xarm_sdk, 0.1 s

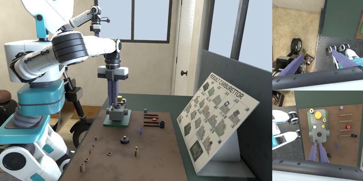R 384 -209 130, 0 -1 -100, 88 -48 1, 9. L 336 414 318, 0 0 -100, 0 -100 0, 128. Base. Camera 293 -1062 455, 21 93 -29, 98 -22 2
right.set_servo_cartesian([383.6, -208.6, 130.3, 179.6, 0.4, 61.5])
right.set_gripper_position(60)
left.set_servo_cartesian([336.5, 414.0, 317.7, 180.0, 0.0, 0.0])
left.set_gripper_position(850)
base.move(0.0, 0.0, 0.0)

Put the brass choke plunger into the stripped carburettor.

right.set_servo_cartesian([380.6, -197.1, 125.3, 180.0, -0.2, 61.8])
right.set_gripper_position(47)
left.set_servo_cartesian([336.5, 413.4, 317.8, 180.0, 0.0, 0.0])
